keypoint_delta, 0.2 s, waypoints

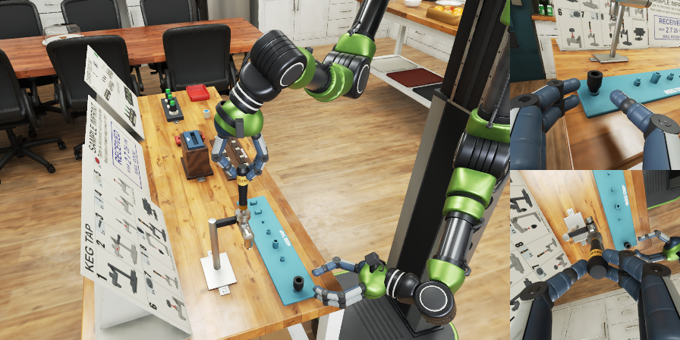R -33 436 618, 0 100 0, 100 0 7, 15, tips 0 -16 144, 12 17 146, -12 16 146. L 138 696 548, -98 18 6, 6 0 100, 36, tips 0 27 146, 12 -26 146, -12 -26 147. Base. Camera 735, -1 57 82, 100 1 0

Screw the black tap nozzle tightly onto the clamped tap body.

R499500501515500505485500494t500513495i500488496m500489496 L500500500500500505500500496t500500500i500500500m500500500 B500500500
